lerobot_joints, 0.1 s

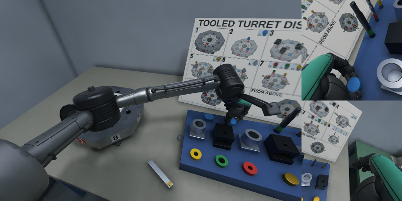R joints 140 88 -80 118 85 -111 48, 372 -401 307, 0 1 -100, 90 -43 0, 96, tips 15 -12 123, 21 106 124, 4 106 125, -13 107 122, -28 104 102. L joints 83 8 -76 83 55 -67 29, 530 -151 16, 0 0 -100, -71 71 0, 26, tips 15 -25 124, 23 -66 125, 6 -66 125, -10 -40 64, -21 -39 57. Torso joints 219. Base. Head 17 32. Camera 153 26 384, 72 25 -65, 29 -96 -5
{"right_j1.pos": 139.6, "right_j2.pos": 87.6, "right_j3.pos": -80.3, "right_j4.pos": 118.0, "right_j5.pos": 84.8, "right_j6.pos": -111.4, "right_j7.pos": 48.3, "right_grip.pos": 100, "right_thumb_x.pos": 14.9, "right_thumb_y.pos": -12.0, "right_thumb_z.pos": 123.1, "right_index_x.pos": 21.1, "right_index_y.pos": 105.6, "right_index_z.pos": 124.2, "right_middle_x.pos": 4.0, "right_middle_y.pos": 106.3, "right_middle_z.pos": 125.3, "right_ring_x.pos": -12.5, "right_ring_y.pos": 106.7, "right_ring_z.pos": 121.6, "right_little_x.pos": -28.1, "right_little_y.pos": 104.4, "right_little_z.pos": 102.2, "left_j1.pos": 82.7, "left_j2.pos": 7.8, "left_j3.pos": -75.8, "left_j4.pos": 82.9, "left_j5.pos": 55.1, "left_j6.pos": -66.6, "left_j7.pos": 28.8, "left_grip.pos": 27, "left_thumb_x.pos": 15.3, "left_thumb_y.pos": -25.0, "left_thumb_z.pos": 124.3, "left_index_x.pos": 23.2, "left_index_y.pos": -66.0, "left_index_z.pos": 125.4, "left_middle_x.pos": 5.8, "left_middle_y.pos": -66.0, "left_middle_z.pos": 125.2, "left_ring_x.pos": -10.1, "left_ring_y.pos": -40.5, "left_ring_z.pos": 63.6, "left_little_x.pos": -20.9, "left_little_y.pos": -38.8, "left_little_z.pos": 57.3, "t1.pos": 219.0, "forward.pos": 0.0, "left.pos": 0.0, "turn_left.pos": 0.0, "pan.pos": 17.2, "tilt.pos": 31.8}

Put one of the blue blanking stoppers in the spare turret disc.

{"right_j1.pos": 139.6, "right_j2.pos": 87.6, "right_j3.pos": -80.3, "right_j4.pos": 118.1, "right_j5.pos": 84.8, "right_j6.pos": -111.4, "right_j7.pos": 48.3, "right_grip.pos": 100, "right_thumb_x.pos": 14.9, "right_thumb_y.pos": -12.0, "right_thumb_z.pos": 123.1, "right_index_x.pos": 21.1, "right_index_y.pos": 105.6, "right_index_z.pos": 124.3, "right_middle_x.pos": 3.9, "right_middle_y.pos": 106.3, "right_middle_z.pos": 125.3, "right_ring_x.pos": -12.6, "right_ring_y.pos": 106.7, "right_ring_z.pos": 121.6, "right_little_x.pos": -28.1, "right_little_y.pos": 104.3, "right_little_z.pos": 102.2, "left_j1.pos": 84.3, "left_j2.pos": 7.5, "left_j3.pos": -74.3, "left_j4.pos": 83.2, "left_j5.pos": 56.5, "left_j6.pos": -68.7, "left_j7.pos": 28.6, "left_grip.pos": 11, "left_thumb_x.pos": 16.3, "left_thumb_y.pos": -41.5, "left_thumb_z.pos": 120.3, "left_index_x.pos": 22.2, "left_index_y.pos": -57.7, "left_index_z.pos": 123.5, "left_middle_x.pos": 5.9, "left_middle_y.pos": -56.0, "left_middle_z.pos": 122.3, "left_ring_x.pos": -10.2, "left_ring_y.pos": -40.5, "left_ring_z.pos": 61.5, "left_little_x.pos": -20.2, "left_little_y.pos": -39.8, "left_little_z.pos": 54.6, "t1.pos": 219.1, "forward.pos": 0.0, "left.pos": 0.0, "turn_left.pos": 0.0, "pan.pos": 17.1, "tilt.pos": 31.8}
